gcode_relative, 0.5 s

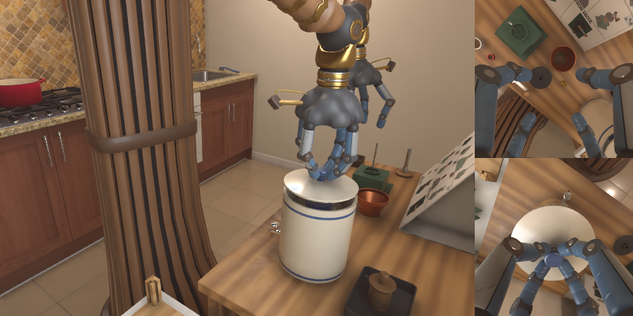R 577 95 248, 0 0 -100, 0 100 0, 24, tips 0 -20 178, 21 1 178, 0 23 179, -23 2 178. L 475 400 270, 18 7 -98, 94 29 20, 99, tips 0 59 179, 59 0 179, 0 -59 179, -59 0 178. Base. Camera 951 -454 545, -71 59 -39, 64 77 1

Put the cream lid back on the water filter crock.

T1 G91 G1 X1.5 Y-0.4 Z-12.6 A0.0 B0.0 C0.0 S9.4
T1 M100 (thumb) 0.0 0.0 1.0
T2 G91 G1 X0.1 Y-0.4 Z0.1
